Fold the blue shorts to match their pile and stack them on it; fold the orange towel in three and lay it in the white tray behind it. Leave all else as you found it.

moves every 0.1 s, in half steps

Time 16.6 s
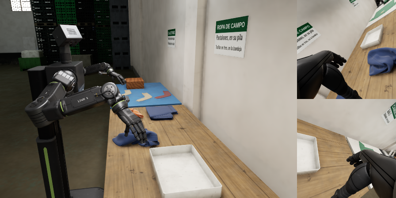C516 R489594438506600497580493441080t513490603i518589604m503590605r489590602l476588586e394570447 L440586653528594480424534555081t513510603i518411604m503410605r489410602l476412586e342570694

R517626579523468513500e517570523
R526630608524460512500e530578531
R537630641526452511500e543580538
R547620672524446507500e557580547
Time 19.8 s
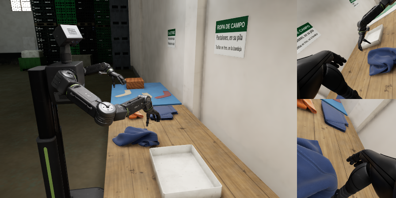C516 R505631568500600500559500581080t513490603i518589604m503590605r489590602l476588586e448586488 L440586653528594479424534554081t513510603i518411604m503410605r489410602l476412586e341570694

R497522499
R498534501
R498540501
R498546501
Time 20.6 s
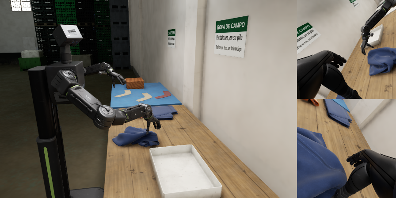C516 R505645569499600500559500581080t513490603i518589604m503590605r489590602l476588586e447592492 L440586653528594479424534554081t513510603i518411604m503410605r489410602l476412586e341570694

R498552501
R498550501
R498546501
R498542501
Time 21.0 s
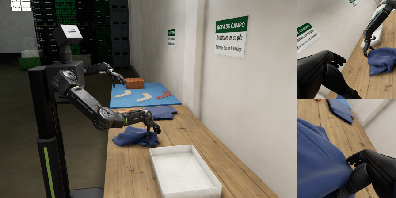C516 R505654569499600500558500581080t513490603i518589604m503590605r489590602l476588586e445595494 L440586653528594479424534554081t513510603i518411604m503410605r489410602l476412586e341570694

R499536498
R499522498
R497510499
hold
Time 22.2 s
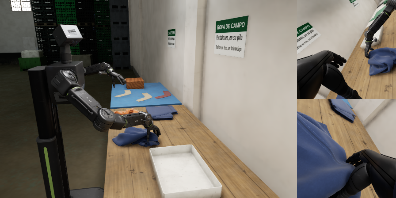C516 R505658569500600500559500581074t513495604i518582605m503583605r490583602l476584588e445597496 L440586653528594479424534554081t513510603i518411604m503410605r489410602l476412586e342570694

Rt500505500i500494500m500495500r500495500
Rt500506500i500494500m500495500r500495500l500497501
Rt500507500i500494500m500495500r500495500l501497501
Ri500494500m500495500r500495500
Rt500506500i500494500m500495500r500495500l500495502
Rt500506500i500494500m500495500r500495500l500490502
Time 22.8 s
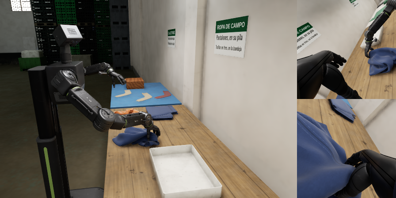C516 R505658569500600500559500581056t513505604i518573605m504574605r490574602l477578590e445597496 L440586653528594479424534554081t513510603i518411604m503410605r489410602l476412586e342570694

Rt500506500i500494500m500495500r500495500
Rt500505500i500494500m500495500r500495500
Rt500505500i500495500m500495500r500495500l500496500
Rt500505500i500495500m500495500r500495500l500496500
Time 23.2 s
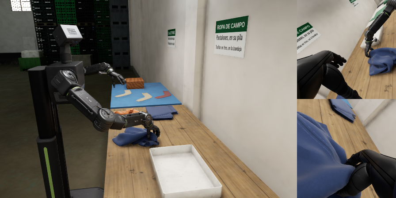C516 R505658569500600500559500581046t513509604i518566605m504569605r490568602l477569592e445597496 L440586653528594479424534554081t513510603i518411604m503410605r489410602l476412586e342570694

Ri500495500m500495500r500495500
Rt500505500i500495500m500495500r500495500l500496500
Rt500505500i500495500m500495500r500495500l500496500
Ri500495500m500495500r500495500l500496500
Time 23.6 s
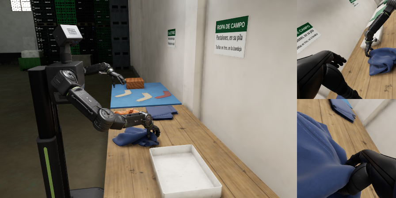C516 R505658569500600500559500581037t513513604i518561605m504564605r490562602l477564592e445597496 L440586653528594479424534554081t513510603i518411604m503410605r489410602l476412586e342570694

Rt500505500i500495500m500495500r500495500l500496500
Ri500495500m500495500r500495500l500496500
Rt500505500i500495500m500494500r500495500l500495500
Rt500505500i500495500m500494500r500495500l500495500
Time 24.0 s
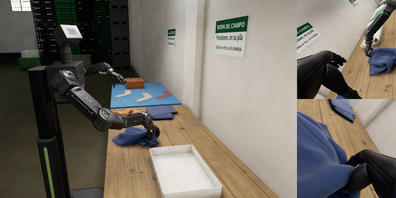C516 R505658569500600500559500581028t513516605i518556605m504558606r490556602l477559592e445597496 L440586653528594479424534554081t513510603i518411604m503410605r489410602l476412586e342570694

Rt500505500i500494500m500494500r500495500l500495500
Rt500506500i500494500m500494500r500495500l500494500
Rt500506500i500494500m500494500r500494500l500494500
Rt499507499i500493499m500494499r500494500l500494500
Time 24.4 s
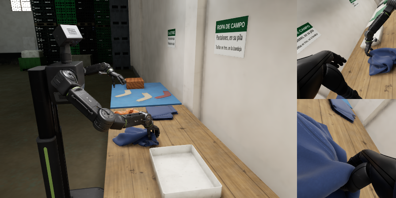C516 R505658569500600500559500581019t513520605i518551606m504552606r490550603l477552592e445597496 L440586653528594479424534554081t513510603i518411604m503410605r489410602l476412586e342570694

Rt499508499i500492499m500494499r500494500l500494500
Ri500492499m500494499r500494499l500494500
Rt500505500i499493499m500495500r500494499l501494500
Rt500502499i499492498m500494499r500494499l501494500
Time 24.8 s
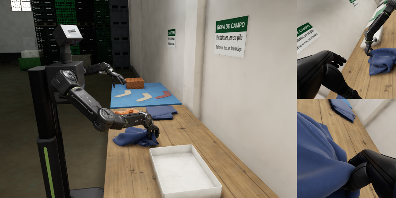C516 R505658569500600500559500581013t512521605i518547607m504547606r489544602l476545592e445597496 L440586653528594479424534554081t513510603i518411604m503410605r489410602l476412586e342570694

Ri499496498m500494499r500495500
Rt500503499i500497499m500493499r500496500l500497499
Rm500494499
Rt501511498i500495498m500498498
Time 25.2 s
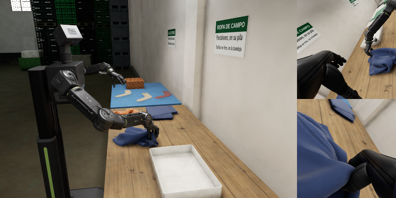C516 R505658569500600500559500581013t513519605i518546606m503543607r489540603l477540591e445597496 L440586653528594479424534554081t513510603i518411604m503410605r489410602l476412586e341570694

Rt502524493i499488495m500494496
Rt503535487i498482492m501491494
Rt503535484i498481491m501490494
Rt503532485
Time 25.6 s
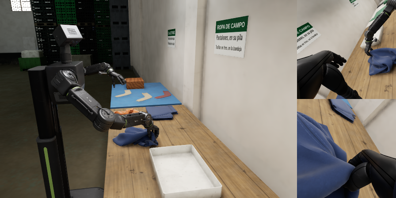C516 R505658569500600500559500581005t513525604i518544606m505543606r489540603l477540591e445597496 L440586653528594479424534554081t513510603i518411604m503410605r489410602l476412586e341570694

Rt503532485m499489495
R499500498i498480491
Rt503532485
hold
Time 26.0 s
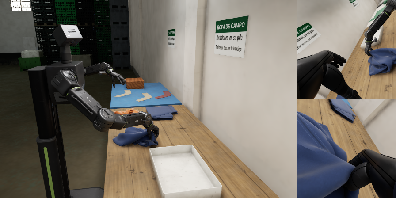C516 R506658569500600500559500581005t514525604i518543606m507542606r489540603l477540591e445597496 L440586653528594479424534554081t513510603i518411604m503410605r489410602l476412586e342570694

Rt503534484i497480490m497489494
R497494499m497488494
R496482500
R493468499501500497500
R493458499t503535484i497480490
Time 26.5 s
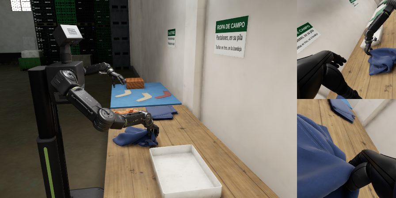C516 R505656569500600500559500581004t514525604i518543606m505542606r489540603l477540591e445596495 L440586653528594479424534554081t513510603i518411604m503410605r489410602l476412586e342570694

R492450502504500498500
R492446502m500487493
R490444503504500498500i497479489
R490442503e507478483
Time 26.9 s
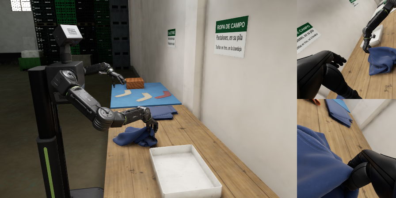C516 R504647570501600502559498581004t514525605i518543606m503542607r489540603l477540591e445594492 L440586653528594479424534554081t513510603i518411604m503410605r489410602l476412586e341570694

R490440503504500498500t503535483e508476482
R488438504
R488436504504498498500
R488434504
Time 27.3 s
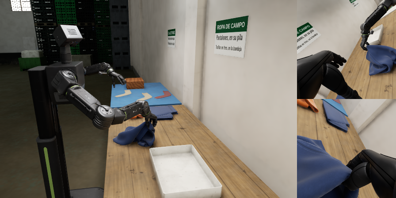C516 R502637571503600503558496581004t514525605i518543606m502541606r489540603l477540591e446590489 L440586653528594479424534554081t513510603i518411604m503410605r489410602l476412586e342570694

R487430505504500498500
R487428505504500498500
R488428507504500498500
R488428507504500498500
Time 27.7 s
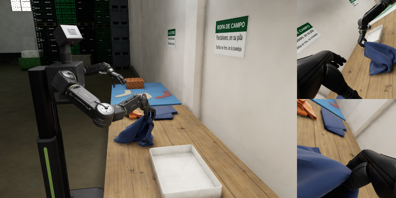C516 R501625572504600505558493581004t514525605i518543606m502541606r489540603l477540591e447587487 L440586653528594479424534554081t513510603i518411604m503410605r489410602l476412586e342570694

R488426507505500497500
R488424507507500496500
R486424508507500496500
R486424508509500495500
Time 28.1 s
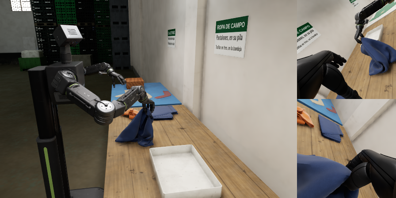C516 R499613574506599509558489581004t514526605i518543606m502541606r489540603l477540591e448583485 L440586653528594479424534554081t513510603i518411604m503410605r489410602l476412586e342570694

R486424508510500493500
R486422508510500493500
R484422508510500493500
R484422508511500494500
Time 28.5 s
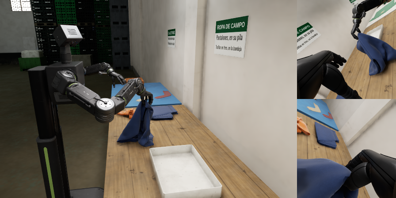C516 R497600575511598514558483580004t514526605i518543606m502541607r489539603l477540591e449580484 L440586653528594479424534554081t513510603i518411604m503410605r489410602l476412586e342570694

R485424510511500494500e509472495
R485424510511500494500e511472499
R485422510510498493500
R485422510510498493500
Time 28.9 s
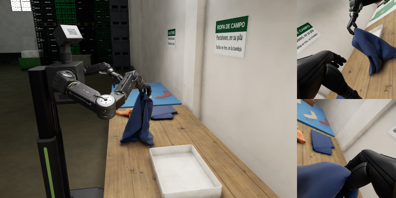C516 R495587578514597520557476579004t514526605i518543606m502541607r489540603l477540591e451575484 L440586653528594479424534554081t513510603i518411604m503410605r489410602l476412586e342570694

R485424510510500493500
R486426512511500494500
R486426512511500494500
R484428513511500494500
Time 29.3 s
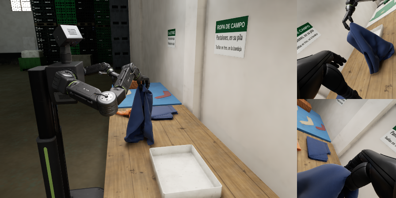C516 R493574580518595525555469577004t514526605i518543606m502541607r489540603l477540591e453572486 L440586653528594479424534554081t513510603i518411604m503410605r489410602l476412586e342570694

R483428511510500493500
R483430511510500493500
R486432512510500493500
R486434512511500494500
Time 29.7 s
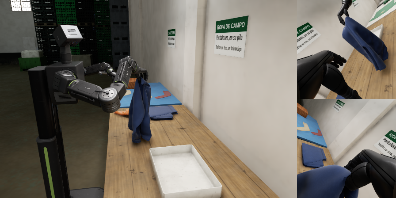C516 R491562583522593530554462575004t514526605i518543606m502541607r489540603l477540591e455568488 L440586653528594479424534554081t513510603i518411604m503410605r489410602l476412586e342570694

R486436512509500495500
R487438509509500495500
R488440511508500494500
R488442511508500494500
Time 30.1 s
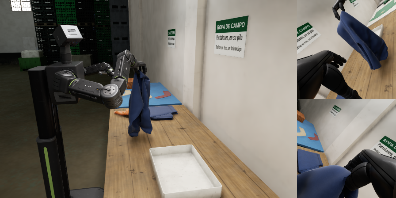C516 R489552585525590535553457573004t514526605i518543606m502541607r489540603l477540591e457564490 L440586653528594479424534554081t513510603i518411604m503410605r489410602l476412586e342570694

R488444511508500494500e509468513
R487448509507500496500e506460503
R489450508507500496500e504456498
R489454508507500496500
